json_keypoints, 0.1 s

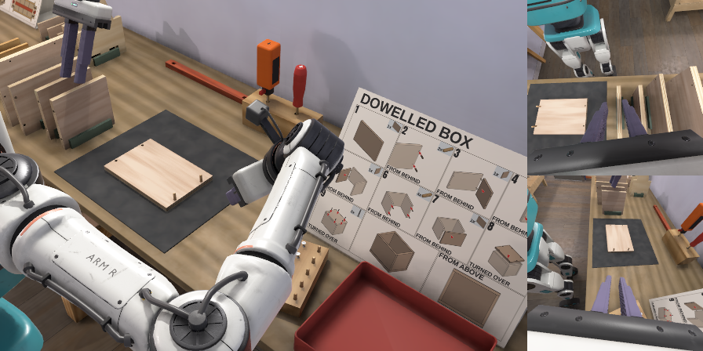R 374 -346 183, 23 60 -77, 93 -36 0, 18. L 503 191 174, -44 0 -90, 2 100 -1, 34. Base. Camera -192 -743 812, 65 40 -65, 54 -84 1
{"right": {"points": [346.9, -418.5, 275.0, 356.4, -339.6, 183.1, 392.2, -353.3, 183.1]}, "left": {"points": [555.2, 190.6, 282.0, 503.3, 218.2, 173.9, 502.1, 164.0, 174.2]}, "base": [0.0, 0.0, 0.000]}

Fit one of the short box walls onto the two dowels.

{"left": {"points": [559.0, 190.9, 275.4, 511.2, 224.3, 167.1, 504.3, 170.4, 167.1]}, "base": [-0.1, 0.0, 0.000]}
